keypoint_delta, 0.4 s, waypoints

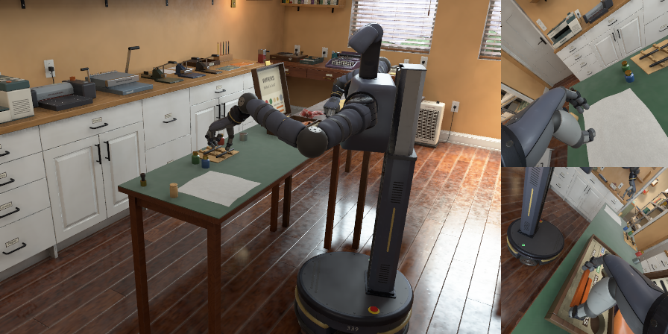R 473 665 2399, -1 100 -4, -49 -4 -87, 82, tips 15 -1 125, 24 93 126, 7 99 125, -10 43 56, -22 42 51. L -98 546 1599, -5 99 11, 92 9 -37, 39, tips 14 -20 124, 24 -74 125, 6 -74 125, -10 -40 66, -21 -39 60. Base. Camera 1510, 1 37 93, 100 -3 0

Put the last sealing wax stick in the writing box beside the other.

R502511498492500489507501513t499512501i499499500m501489500r500500499l501499501 L500500500504500498496500502t500499500i500500500m500500500r500500500l500500500 B500500500
